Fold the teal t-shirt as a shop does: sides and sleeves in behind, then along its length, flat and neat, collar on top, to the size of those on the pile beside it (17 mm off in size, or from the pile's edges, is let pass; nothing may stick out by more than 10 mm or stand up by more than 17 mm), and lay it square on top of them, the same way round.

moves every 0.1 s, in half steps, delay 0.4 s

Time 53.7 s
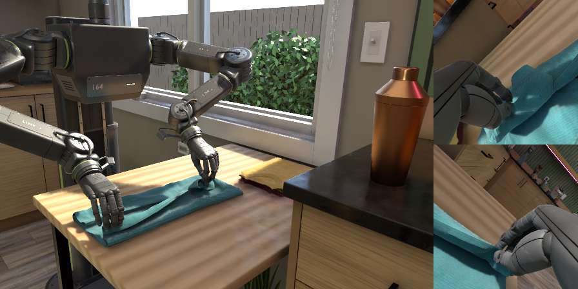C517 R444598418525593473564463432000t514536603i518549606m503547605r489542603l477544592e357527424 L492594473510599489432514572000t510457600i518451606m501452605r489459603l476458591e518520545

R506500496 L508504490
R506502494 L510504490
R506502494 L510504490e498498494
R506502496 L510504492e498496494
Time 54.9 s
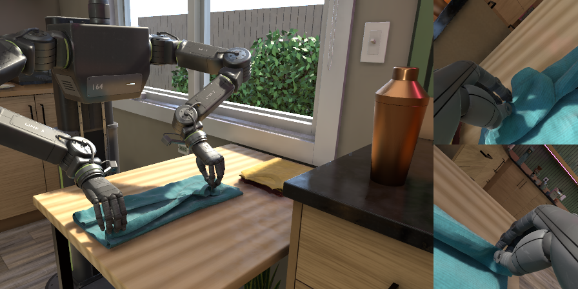C517 R447599416526592472563462433000t514536603i518549606m503547605r489542603l477544592e359527424 L496596468511599490432515572000t510457600i518451606m501452605r489459603l476458591e517520543

L500498502
R500496502 L502496500
R500496500502500502500 L502492498500500502500
R502494500504502502500 L504488498
R502494498504502504500 L506486496502500502500
R504492498504500504500 L508484494502502502500
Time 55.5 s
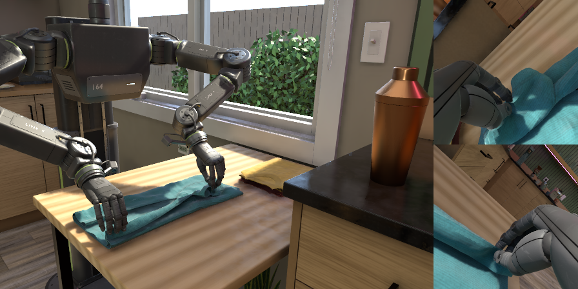C517 R447599415526593472563462433000t514536603i518549606m503547605r489542603l477544592e359527424 L496596468511599490432515572000t510457600i518451606m501452605r489459603l476458591e517520543

R504492498506500506500 L510482492502502502500
R506490496508500506500 L510480490502500504500
R506490496508500508500 L514480486504500504500
R508492494508500508500e516484494 L516482484
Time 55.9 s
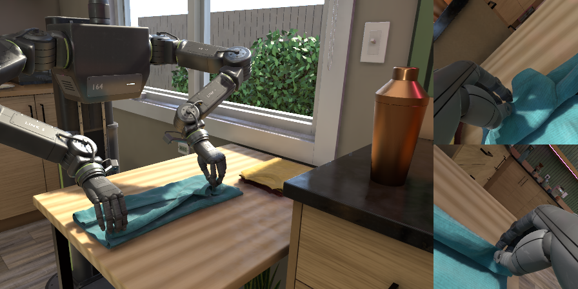C517 R447599415524593474564464431000t514536603i518549606m503547605r489542603l477544592e359527424 L497595467509599490432514572000t510457600i518451606m501452605r489459603l476458591e517519543

R508492492508500508500e516484494 L516486482504500504500
R508494492508500508500e516484494 L518488482e496484490
R510494492508500506500 L518490482502500504500
R510494492506500506500 L518492482502500502500
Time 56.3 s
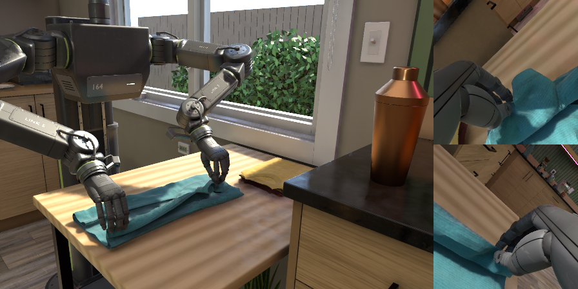C517 R448597414521595478565470430000t514536603i518549606m503547605r489542603l477544592e360525423 L499592465507599492432511573000t510457600i518451606m501452605r489459603l476458591e518517543

R508496492506500506500 L518496482502500502500
R508496492506500506500 L518496482502500502500
R508498492 L516498486502500502500
R506498494504500504500 L512498488502500502500
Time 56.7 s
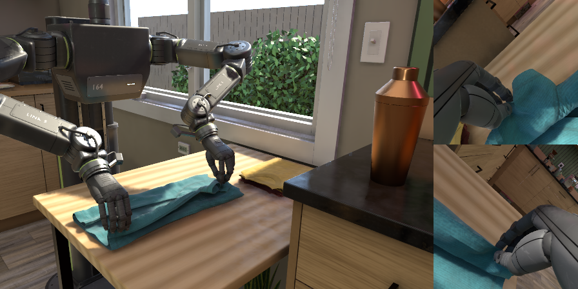C517 R450597413516597483566476429000t514536603i518549606m503547605r489542603l477544592e362522422 L502590462505600494432508573000t510457600i518451606m501452605r489459603l476458591e517514541

R504498498 L510500492
R502498498502500502500
hold
hold
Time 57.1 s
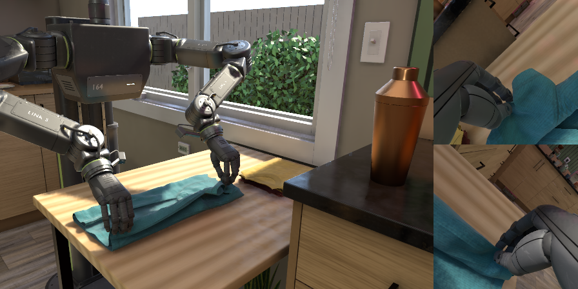C517 R451597411513598486567481428000t514536603i518549606m503547605r489542603l477544592e364521422 L505590458504600496432506573000t510457600i518451606m501452605r489459603l476458591e517514540

R500498502 L500498502
hold
hold
L500498500
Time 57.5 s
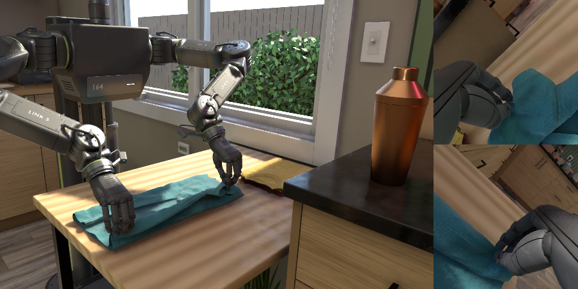C517 R452597410512598488567483428000t514536603i518549606m503547605r489542603l477544592e365520422 L506590457504600496432505573000t510457600i518451606m501452605r489459603l476458591e516514539

L502498498
R502500502500500502500 L504498496500500502500
R502500500 L508496494
R504502498502500502500 L510496492502500502500
R504502498502500502500 L514496490
R504502498504500502500 L514496486
R504502498504500504500 L516498484500500502500
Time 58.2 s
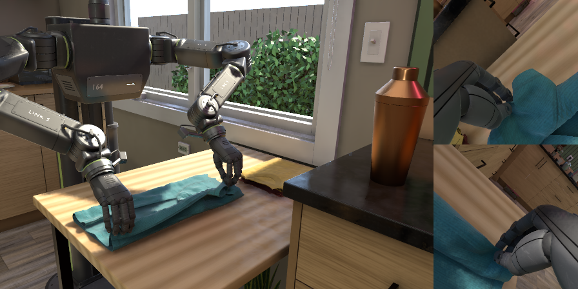C517 R452597410512599488567483428000t514536603i518549606m503547605r489542603l477544592e365520422 L506590457503600496432505573000t510457600i518451606m501452605r489459603l476458591e516514539

R506502496 L516500484502500502500
R506504496502498504500 L518504484e492500486
R506504496 L518506484502500502500e490498482
R504502496504500504500 L516506484e490500482
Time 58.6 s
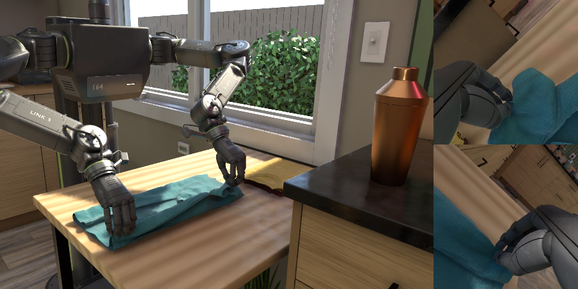C517 R452597410510599489567485428000t514536603i518549606m503547605r489542603l477544592e366520421 L509589455502600497432504573000t510457600i518451606m501452605r489459603l476458591e516514538

R504502498 L514506486e492510486
R506502498504500502500 L512508488500500502500e492514486
R504502498502500502500 L512510490e492510488
R504500498 L510508492e492508486
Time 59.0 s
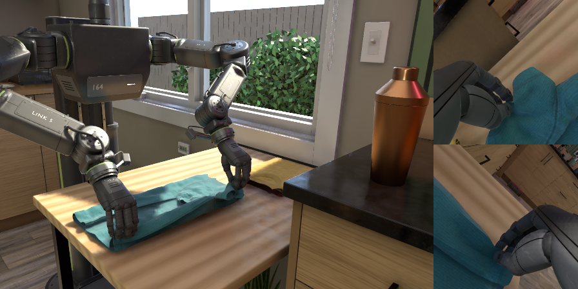C517 R453598409508599491568488428000t514536603i518549606m503547605r489542603l477544592e368520421 L512590452501600499432502573000t510457600i518451606m501452605r489459603l476458591e514514536

R502500500500500502500 L506506496502500500500e494510492
L504504498e494508490
hold
hold
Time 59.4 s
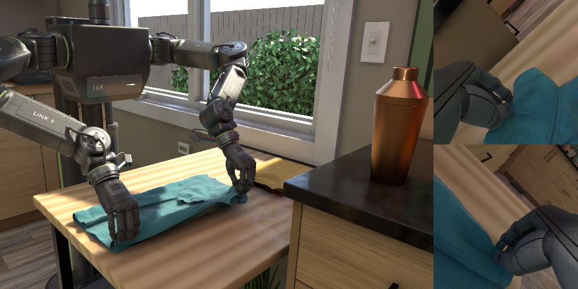C517 R454599408507600493568490427000t514536603i518549606m503547605r489542603l477544592e369520421 L514591449500600499432500573000t510457600i518451606m501452605r489459603l476458591e513515534

hold
hold
R500498500
R502498498502500500500 L502496502
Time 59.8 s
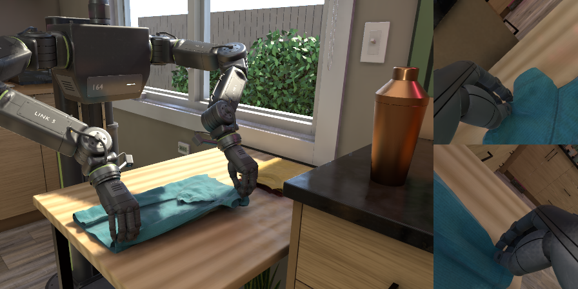C517 R455599408506600493568491427000t514536603i518549606m503547605r489542603l477544592e370520421 L515593448500600500432500573000t510457600i518451606m501452605r489459603l476458591e512516533

R504498496
R506498496 L504494500
R506498496 L502496500498498500500
R504498498 L502496500
L500496502
L498494504
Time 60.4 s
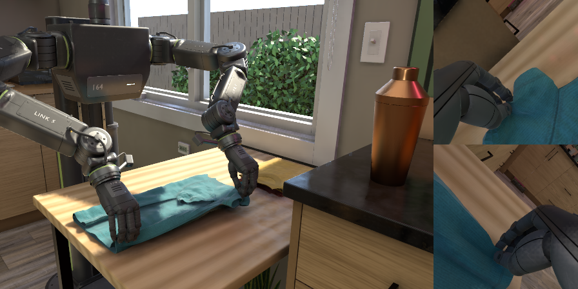C517 R455599407506600494568492427000t514536603i518549606m503547605r489542603l477544592e370519421 L515592448500600500432500573000t510457600i518451606m501452605r489459603l476458591e512516533

R498496502498500498500 L496492506
R498496504496500498500 L494490510500500498500
R496494506496500496500 L492488512498500498500
R496494508496500496500 L488486514
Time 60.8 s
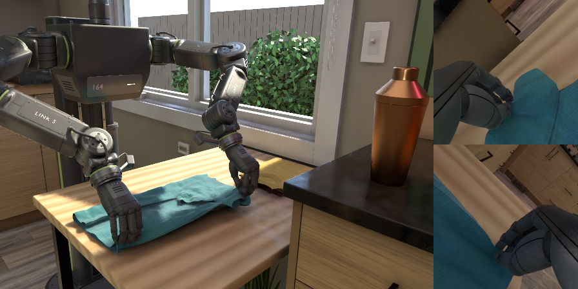C517 R456599406506600494568492427000t514536603i518549606m503547605r489542603l477544592e371519421 L516592447500600500431500573000t510457600i518451606m501452605r489459603l476458591e512516533

R494492510494500494500 L486484516496500498500
R492492510492500494500 L484482520496500496500
R490492512492500494500 L482482522
R488494514492500494500 L478484524496500496500
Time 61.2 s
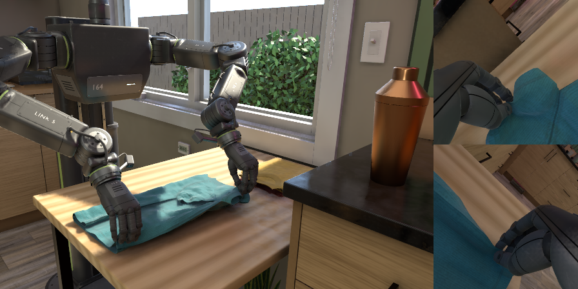C517 R456599406507599493568490427000t514536603i518549606m503547605r489542603l477544592e370520421 L515591448501600499431501572000t510457600i518451606m501452605r489459603l476458591e513515534

R488494514492500492500 L476488528496500496500
R486494514492500492500e486504502 L474490530496500496500
R486496516492500492500 L474494532496500496500
R486496518490500492500 L474496532496500496500e506496512
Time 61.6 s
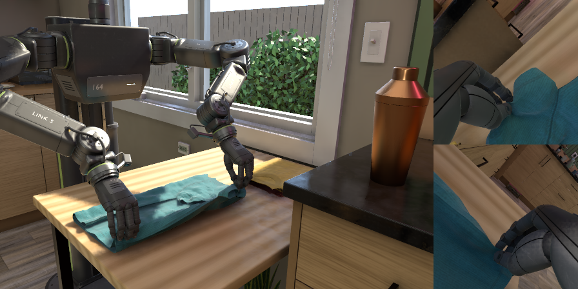C517 R454598408510599489568485428000t514536603i518549606m503547605r489542603l477544592e368521421 L512588451502600497431504572000t510457600i518451606m501452605r489459603l476458591e515513536

R486498518490500492500 L472500532496500496500e506496512
R486500518490500490500 L472504532496500496500
R486502516490500490500 L472508532496500496500
R488502516492500492500 L474512530496500496500
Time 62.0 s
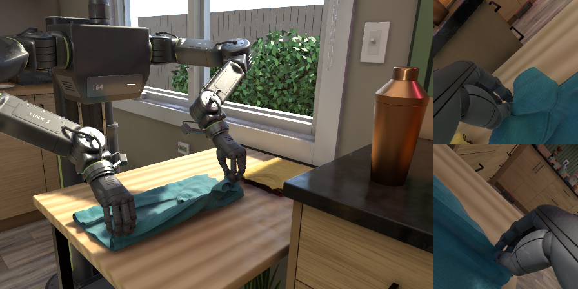C517 R452597410515598484567478429000t514536603i518549606m503547605r489542603l477544592e365522422 L508586455505600494431507572000t510457600i518451606m501452605r489459603l476458591e516512539

R488502514492500492500 L476516528496500496500
R490502514492500492500 L478518524496500496500
R490504512492500492500 L482520522
R492504512492500494500 L482520520496500498500
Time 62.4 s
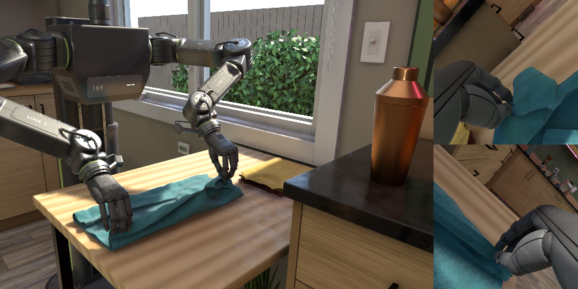C517 R450597412520596479565470430000t514536603i518549606m503547605r489542603l477544592e362524423 L503587460507599492432511572000t510457600i518451606m501452605r489459603l476458591e517513541

R492504510494500494500 L486520518496500498500
R494504508494500496500 L488518514
R494504506494500496500 L492516512498500498500
R496504506 L494514510e496506494
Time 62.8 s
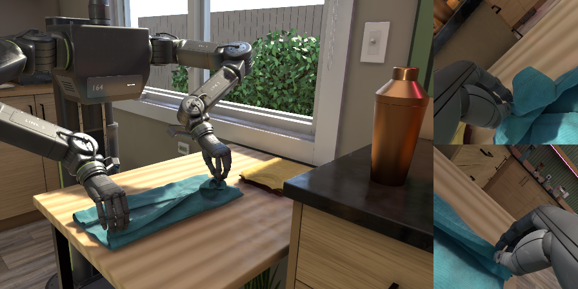C517 R448597414525593474564464432000t514536603i518549606m503547605r489542603l477544592e360526423 L500590464510599489432514572000t510457600i518451606m501452605r489459603l476458591e518516542

R498504506498500498500 L496510506498500498500
R498502504498500498500 L496506504
hold
hold
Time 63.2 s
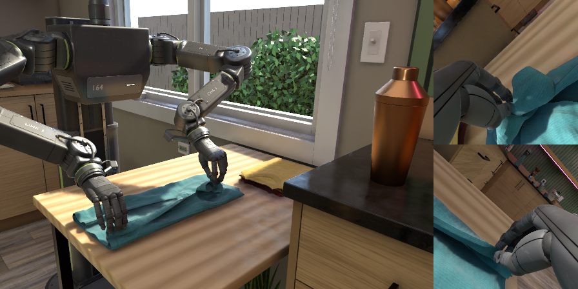C517 R447598415528592471563460433000t514536603i518549606m503547605r489542603l477544592e359528424 L497593467511599488432516572000t510457600i518451606m501452605r489459603l476458591e517519543

hold
R500498502502500502500 L500502504
R500500502 L498504504502500500500
R500500502506500506500 L498510506
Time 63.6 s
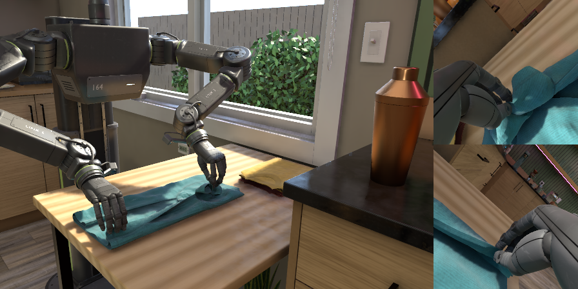C517 R447599415529591470562458434000t514536603i518549606m503547605r489542603l477544592e359528424 L497595467512598487432517571000t510457600i518451606m501452605r489459603l476458591e517519542

R500502502508500508500 L496512508502500502500
R500504504510500508500 L494516508502500502500
R500504504510500508500 L494516508504502502500
R498504504508500508500 L494514508
Ri499490496 L496508506502500502500t507476484
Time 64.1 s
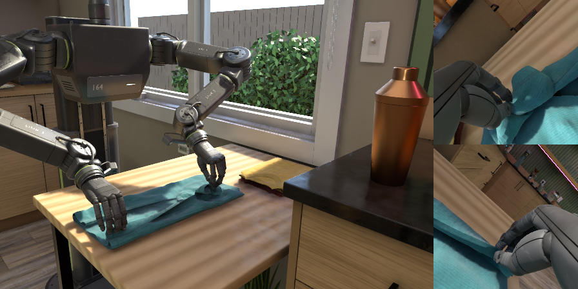C517 R447599415527592471563460433000t514536603i518549606m503547605r489542603l477544592e359528424 L497596467512599488432517572000t510457600i518451606m501452605r489459603l476458591e517520542

R498500502504500506500t500506497i500495497m500500499r500505500l499504501 L498504506t505486492i499516493m502506497r500495500l499495501
R500500502504500506500t499492500i500504499m500508500r500509500l498511501 L500502504502500502500t503507501i499501498m502496499r500491500l499488501
R498498502508500508500t499483502i500511500m500513500r500519501l500518500 L498500504504500504500t502523504i499490499m502488500r500483500l500482501
R498498504510500510500t499481502i500512501m500512501r500514500e510482494 L498500504506500504500t502527504i498488499m501487499r500487500l501487500
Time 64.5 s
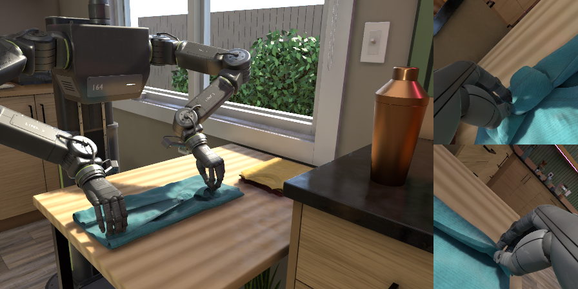C517 R447600416523594476564467431000t514536603i518549606m503547605r489542603l477544592e359527424 L496598468510599490433515572000t510457600i518451606m501452605r489459603l476458591e517521542

R496498504514500512500t500487502r500510499 L496500504506500506500t501525503i499487500m501489500r501492499l501492500
R498498504518500516500t500494500 L496500504508500508500t500510501i500495500m500496500r500494500l501495499
R496498504520500518500t500499500i500501500 L496500506508500510500t500502500r500496500
R496498504520500520500 L496500506510500510500t500498500m500501500
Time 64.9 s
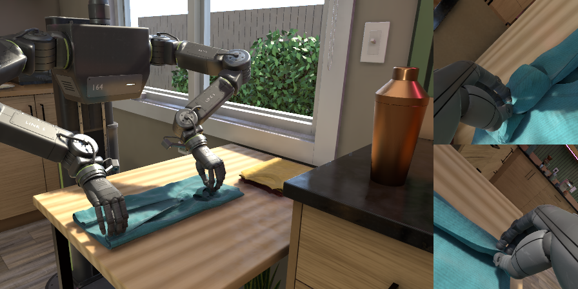C517 R447601416519596479566472430010t513531603i518552605m503554605r489551603l476553593e360526423 L495599469509599491432513572001t512462601i518450605m503448605r489451603l475448592e517522542

R496498504520500520500 L496500506510500510500t500498500
R496498504520500518500 L496500506510500508500e500488496
R496498502518500516500 L496500506508500508500
R496500504516500514500 L496500506506500506500
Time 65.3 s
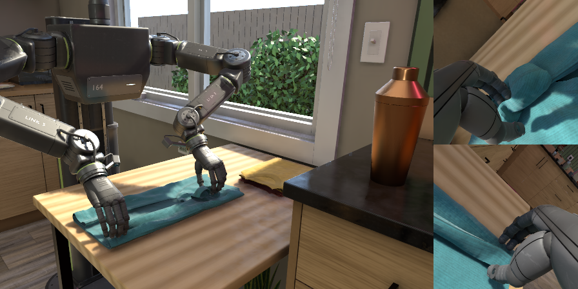C517 R446601416511599489568485428030t513518604i518561606m503561606r489561602l477562592e362522422 L495600470505600496432506573033t513484604i517439605m503438605r489440602l477438592e517521542

R498500502512500512500 L498500504504500506500
L500500504504500504500
R500496502
hold
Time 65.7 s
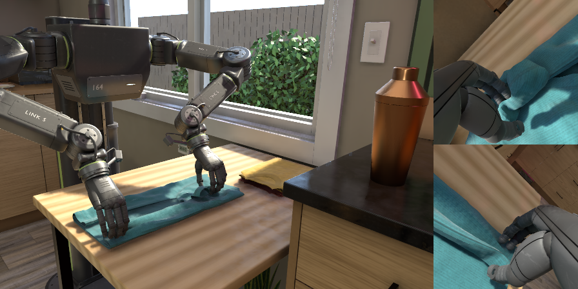C517 R445601417500600501568501427030t513518605i518561606m503561606r489561602l477562592e364519422 L494600471499600501432499573031t513482604i518439605m503439605r489439602l477437591e517519542

R498498502 L498498502
hold
hold
hold
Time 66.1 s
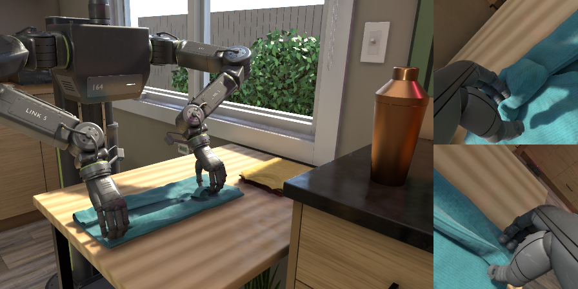C517 R444601417494600506568508427030t513518605i518561606m503561606r489561602l477562592e365518421 L494600471496600504432495573031t513482604i518439605m503439605r489439602l477437591e517519542

hold
R498498504502500502500 L498500504
R496500504 L496500506
R496500504 L494500508
R496500504 L492500508
R494500506 L490500510
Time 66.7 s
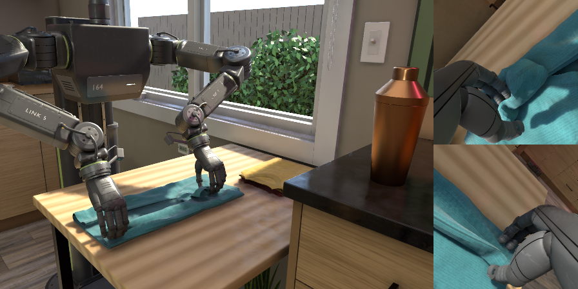C517 R444601417494600506568508427030t513518605i518561606m503561606r489561602l477562592e365518421 L493600471496600504432495573031t513482604i518439605m503439605r489439602l477437591e517519542

R494500508502500502500 L490500512
R492500508 L488500514
R492500508 L486500516
R490500510502500502500 L482500518502500502500
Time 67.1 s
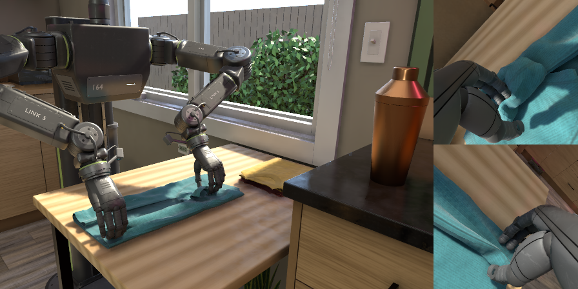C517 R444601418493600507568510427030t513518605i518561606m503561606r489561602l477562592e365517421 L493600472497600504432495573031t513482604i518439605m503439605r489439602l477437591e517519542

R490500510 L480500520e498498496
R488500512502500502500 L478500524
R488500512502500502500 L476500526
R486500512502500504500 L474500528
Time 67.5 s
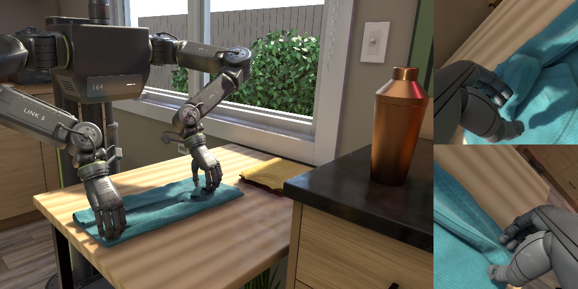C517 R442601419493599508568511427030t513518605i518561606m503561606r489561602l477562592e364517421 L490600474497600504432495573031t513482604i518439605m503439605r489439602l477437591e517520543

R486500512504500504500e500494500 L474500530
R486500514e498494500 L472502532502500502500
R486500514m500500499e496494500 L472500532
R486498514502500502500i500499500 L472500532
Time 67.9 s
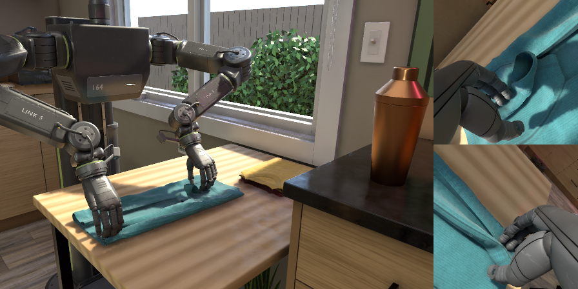C517 R440602420491599509568513428030t513518605i518561606m503561606r489561602l477562592e363518421 L486601478496600505432494573031t513482604i518439605m503439605r489439602l477437591e517519543

R486498514 L472500532
R488498514502500502500 L472500532
R488500514502500502500 L472500530
R490500512 L476500528e496506496
